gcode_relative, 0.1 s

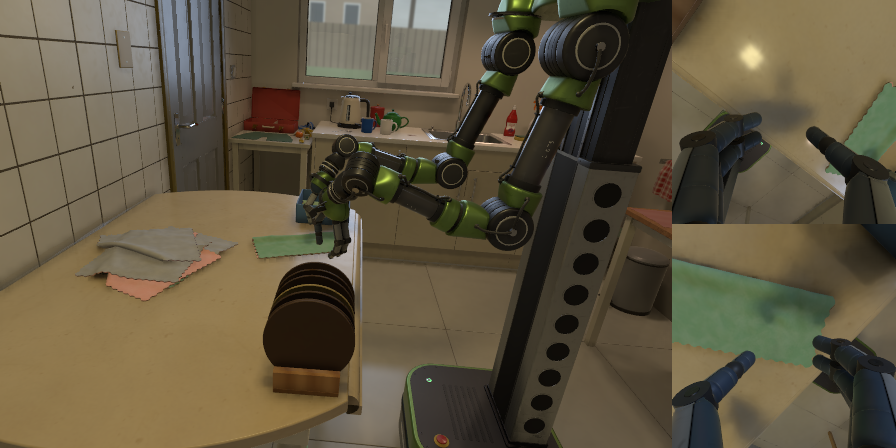R 586 -124 875, 1 -1 -100, -76 -65 0, 63, tips 0 -41 145, 12 39 147, -12 39 146. L 546 164 909, 9 -10 -99, 66 -74 14, 48, tips 0 33 145, 12 -32 147, -12 -32 147. Base. Camera 491 1120 1342, 4 -93 -36, -100 -6 6

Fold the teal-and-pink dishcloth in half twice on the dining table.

T1 G91 G1 X1.9 Y0.0 Z-1.3 A0.0 B0.0 C0.0 S62.8
T2 G91 G1 X2.0 Y0.0 Z-1.2 A0.0 B0.2 C0.0 S48.5
M100 (base) 0.7 0.0 0.0
